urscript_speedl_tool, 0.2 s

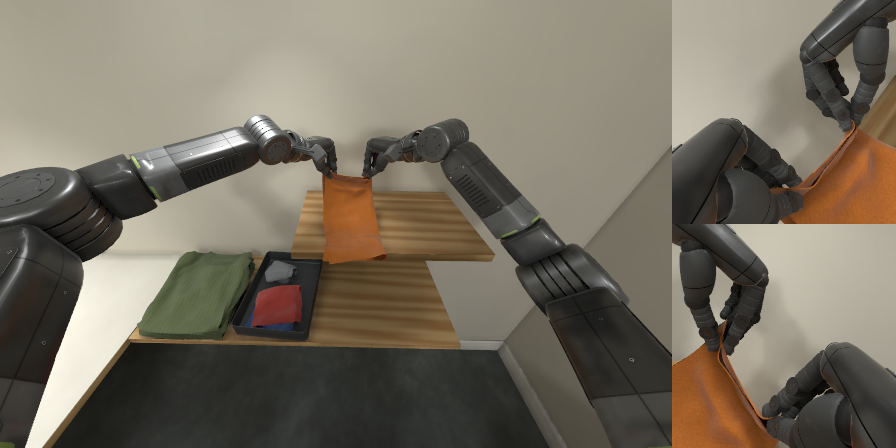R 88 243 585, -26 88 39, -50 -47 73, 0, tips 15 39 125, 26 46 124, 4 52 126, -12 47 122, -28 49 109. L -16 242 585, 26 88 39, -50 47 -73, 0, tips 17 -38 126, 23 -52 126, 4 -49 126, -13 -47 121, -28 -49 109. Base. Head 0 35. Camera 707, 0 58 81, 100 0 0

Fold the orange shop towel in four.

speedl(in_tool([-0.029, 0.030, 0.025, 0.00, 0.00, 0.00]), a=5) # right
rq_move(255) # right
set_thumb([0.000, 0.000, 0.000]) # right
set_index([0.000, 0.000, 0.000]) # right
set_middle([0.000, 0.000, 0.000]) # right
set_ring([0.000, 0.000, 0.000]) # right
set_little([0.000, 0.000, 0.000]) # right
speedl(in_tool([-0.026, -0.028, 0.027, -0.01, 0.01, 0.00]), a=5) # left
rq_move(255) # left
set_thumb([0.000, 0.000, 0.000]) # left
set_index([0.000, 0.000, 0.000]) # left
set_middle([0.000, 0.000, 0.000]) # left
set_ring([0.000, 0.000, 0.000]) # left
set_little([0.000, 0.000, 0.000]) # left
set_base([0.000, 0.000, 0.00])
set_head([0.00, 0.00])
